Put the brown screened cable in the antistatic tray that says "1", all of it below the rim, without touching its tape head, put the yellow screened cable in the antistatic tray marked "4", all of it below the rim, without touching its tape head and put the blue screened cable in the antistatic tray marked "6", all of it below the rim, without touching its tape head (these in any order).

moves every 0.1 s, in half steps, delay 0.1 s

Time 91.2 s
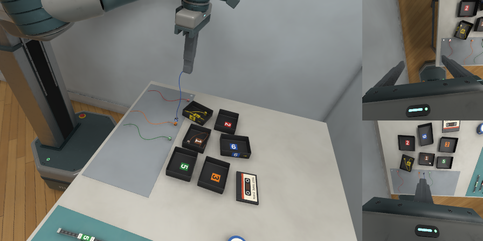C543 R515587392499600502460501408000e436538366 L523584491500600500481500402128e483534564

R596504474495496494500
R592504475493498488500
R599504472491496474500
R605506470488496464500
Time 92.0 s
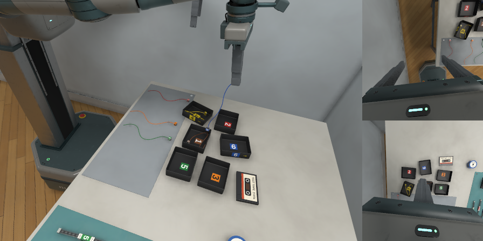C543 R549589383520598495464503407000e451539389 L523584491500600500481500402128e483534565

R542502488493498478500e505508504
R527500492e506508511
hold
hold
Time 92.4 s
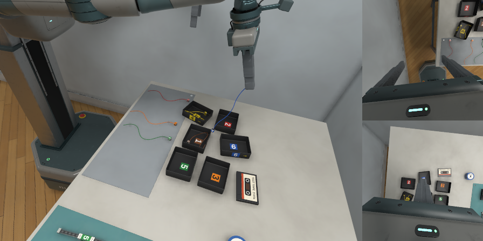C543 R558590381532594492466503406000e451539389 L523584491500600500481500402128e483535565

hold
R496498501499500498500
hold
R494498502
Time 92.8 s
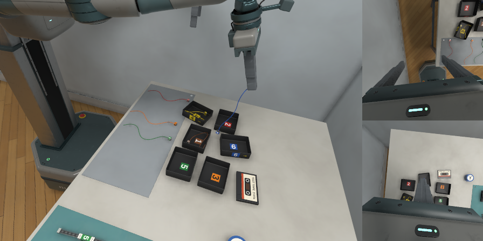C543 R559590381533594491466503406000e451540389 L523584491500600500481500402128e483534565

hold
R495498504
hold
hold
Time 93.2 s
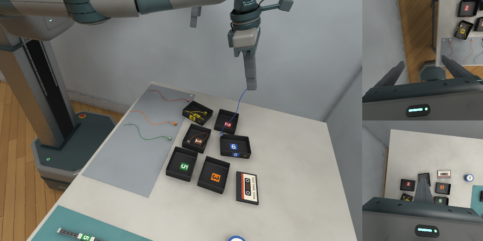C543 R559590380534594491466503406000e451540388 L523584491500600500481500402128e483534565

hold
hold
hold
hold
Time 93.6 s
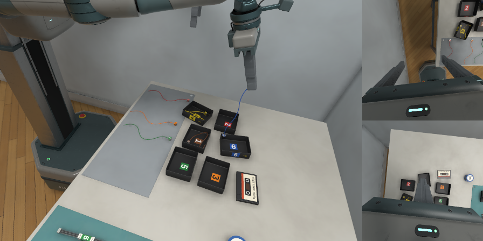C543 R559590381534594491466503406000e451540388 L523584491500600500481500402128e483534565

hold
hold
hold
hold
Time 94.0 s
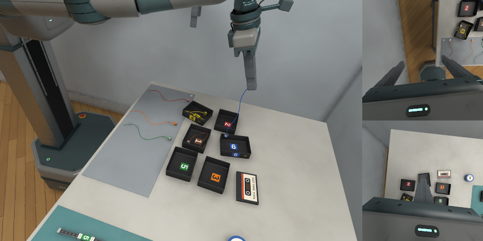C543 R559590381534594491466503406000e451540388 L523584491500600500481500402128e483534565

hold
hold
hold
hold
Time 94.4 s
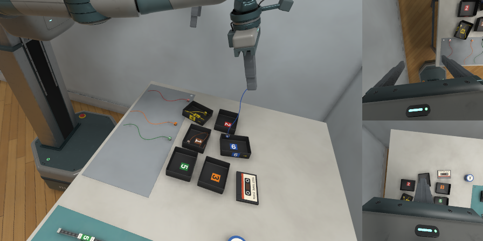C543 R559590381534594491466503406000e451540388 L523584491500600500481500402128e483534565

hold
hold
hold
hold
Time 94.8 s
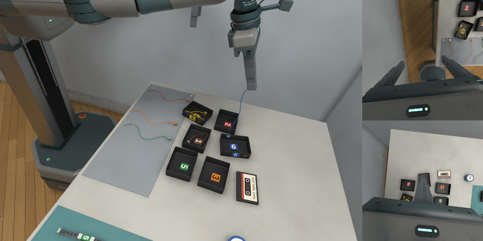C543 R559590381534594491466503406000e451540388 L523584491500600500481500402128e483534565

hold
hold
hold
hold
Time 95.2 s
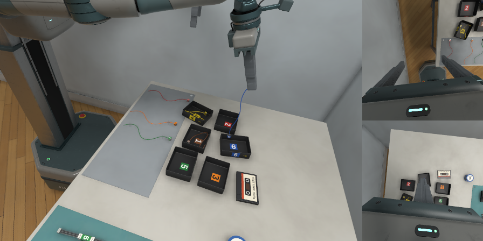C543 R559590381534594491466503406000e451540388 L523584491500600500481500402128e483534565

hold
hold
hold
R480506513503500508500
R462514526505500516500
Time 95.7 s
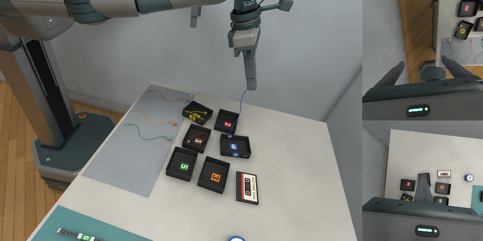C543 R559590381533594491466503406000e451540388 L523584491500600500481500402128e483534565

R444524545508500527500
R436528554509500531500
R445528547508500527500
R460526533505500519500
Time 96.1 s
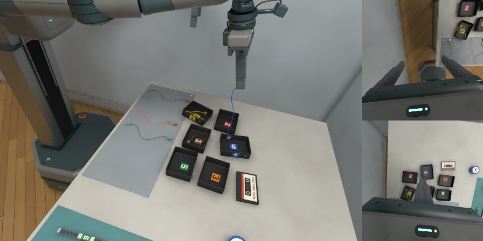C543 R551594387520598495465502406000e452540390 L523584491500600500481500402128e483534565

R471524525504500512500
R477524520503500510500
R481524517502500509500
R486526511502500506500
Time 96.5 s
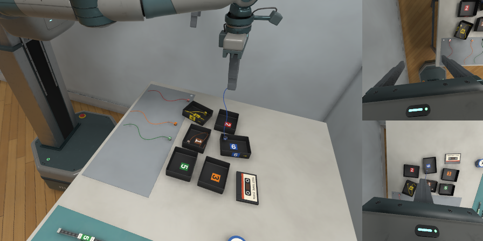C543 R547598391513599497465502406000e453542391 L523584491500600500481500402128e483534565

R496534498501500502500
R509546483499500496500
R521560469497500490500
R529570463495502484500
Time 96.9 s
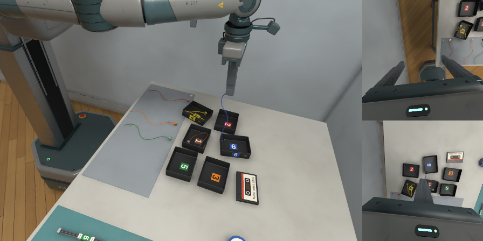C543 R548604390512599497465502406000e454545392 L523584491500600500481500402128e483534565

R528566464495502484500
R523556470496500485500
R515540481497500490500
R507526490
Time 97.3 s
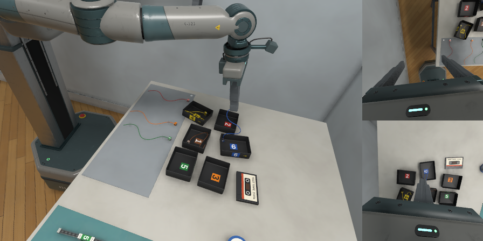C543 R553615385520598495465503406000e453552390 L523584491500600500481500402128e483534565

hold
hold
hold
hold
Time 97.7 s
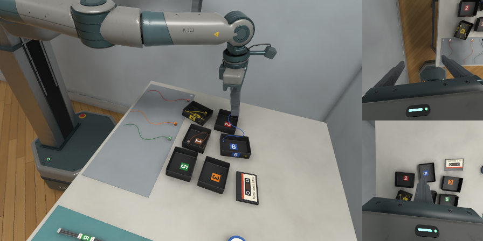C543 R554618383522597495465503406000e453554389 L523584491500600500481500402128e483534565

hold
hold
R492498503
hold
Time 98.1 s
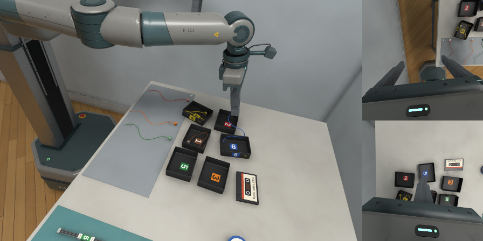C543 R554618383522597495465503406000e453554389 L523584491500600500481500402128e483534565

hold
hold
hold
R492512499
